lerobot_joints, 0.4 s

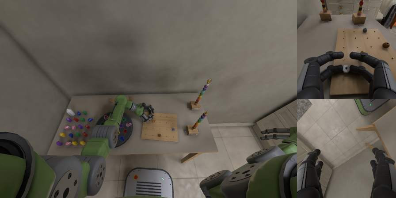R joints 63 5 80 23 128 137 6, 300 -634 219, 0 0 -100, 51 86 0, 126, tips 18 -74 147, 18 74 147, -18 74 147, -18 -74 147. L joints 2 12 33 26 90 -102 11, 517 -3 30, -7 -84 -53, -100 8 0, 12, tips 18 14 130, 18 -14 130, -18 -15 131, -18 15 131. Torso joints 775. Base. Camera 106 2 812, 58 4 -81, 6 -100 0
{"right_j1.pos": 63.4, "right_j2.pos": 4.7, "right_j3.pos": 80.0, "right_j4.pos": 22.9, "right_j5.pos": 128.0, "right_j6.pos": 137.3, "right_j7.pos": 5.5, "right_grip.pos": 100, "right_thumb_x.pos": 18.4, "right_thumb_y.pos": -73.8, "right_thumb_z.pos": 146.7, "right_index_x.pos": 18.4, "right_index_y.pos": 73.7, "right_index_z.pos": 146.7, "right_middle_x.pos": -18.4, "right_middle_y.pos": 73.7, "right_middle_z.pos": 146.7, "right_ring_x.pos": -18.4, "right_ring_y.pos": -73.7, "right_ring_z.pos": 146.7, "left_j1.pos": 1.6, "left_j2.pos": 11.9, "left_j3.pos": 32.5, "left_j4.pos": 25.6, "left_j5.pos": 89.6, "left_j6.pos": -101.9, "left_j7.pos": 11.4, "left_grip.pos": 9, "left_thumb_x.pos": 18.4, "left_thumb_y.pos": 13.9, "left_thumb_z.pos": 130.3, "left_index_x.pos": 18.4, "left_index_y.pos": -13.7, "left_index_z.pos": 130.3, "left_middle_x.pos": -18.4, "left_middle_y.pos": -15.4, "left_middle_z.pos": 131.3, "left_ring_x.pos": -18.4, "left_ring_y.pos": 15.3, "left_ring_z.pos": 131.1, "t1.pos": 775.3, "forward.pos": 0.0, "left.pos": 0.0, "turn_left.pos": 0.0}

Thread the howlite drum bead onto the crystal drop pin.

{"right_j1.pos": 63.4, "right_j2.pos": 4.7, "right_j3.pos": 80.0, "right_j4.pos": 22.9, "right_j5.pos": 128.0, "right_j6.pos": 137.3, "right_j7.pos": 5.5, "right_grip.pos": 100, "right_thumb_x.pos": 18.4, "right_thumb_y.pos": -73.8, "right_thumb_z.pos": 146.7, "right_index_x.pos": 18.4, "right_index_y.pos": 73.6, "right_index_z.pos": 146.7, "right_middle_x.pos": -18.4, "right_middle_y.pos": 73.6, "right_middle_z.pos": 146.7, "right_ring_x.pos": -18.4, "right_ring_y.pos": -73.6, "right_ring_z.pos": 146.7, "left_j1.pos": 0.8, "left_j2.pos": 3.7, "left_j3.pos": 43.8, "left_j4.pos": 30.3, "left_j5.pos": 91.3, "left_j6.pos": -106.2, "left_j7.pos": 20.4, "left_grip.pos": 9, "left_thumb_x.pos": 18.4, "left_thumb_y.pos": 13.8, "left_thumb_z.pos": 130.1, "left_index_x.pos": 18.4, "left_index_y.pos": -14.1, "left_index_z.pos": 130.5, "left_middle_x.pos": -18.4, "left_middle_y.pos": -12.2, "left_middle_z.pos": 130.4, "left_ring_x.pos": -18.4, "left_ring_y.pos": 13.6, "left_ring_z.pos": 130.2, "t1.pos": 775.3, "forward.pos": -0.1, "left.pos": 0.0, "turn_left.pos": 0.0}
